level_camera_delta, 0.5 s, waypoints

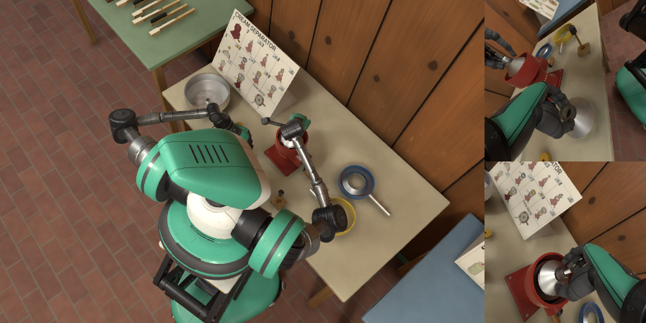R 209 1308 788, 4 100 2, 36 -3 93, 43, tips 15 18 124, 21 76 126, 3 76 126, -13 75 122, -28 78 109. L 1 1431 780, 1 100 0, -94 1 35, 32, tips 15 -24 124, 21 -71 126, 3 -71 125, -12 -64 122, -27 -66 109. Base. Camera 1502, 1 89 45, 100 -1 0

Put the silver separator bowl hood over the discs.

R513447495500491501501t500500501i500500500m500500500r500500500l500500500 L502415501500501500485t502479494i499516496m501508498r500500500l500500500 B500500500
